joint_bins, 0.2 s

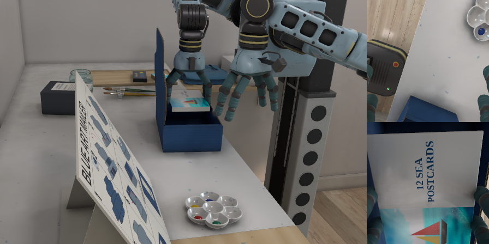R joints 110 -18 -104 73 -65 77 91, 361 174 114, 0 1 -100, -100 10 0, 98, tips 19 -59 133, 19 55 132, -19 56 132, -19 -58 131. L joints 109 107 -87 127 -83 111 41, 295 440 178, -1 3 -100, 94 34 0, 112, tips 18 66 131, 19 -66 131, -19 -66 131, -19 67 131. Torso joints 639. Base. Camera 646 1229 486, -24 -89 -38, -97 24 5

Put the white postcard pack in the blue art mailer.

122 127 122 129 124 122 129 191 128 128 128 128 128 128 128 128 128 128 128 128 128 128 128 128 128 128 128 255 128 128 128 128 128 128 128 128 128 128 128 128 128 128 128 128
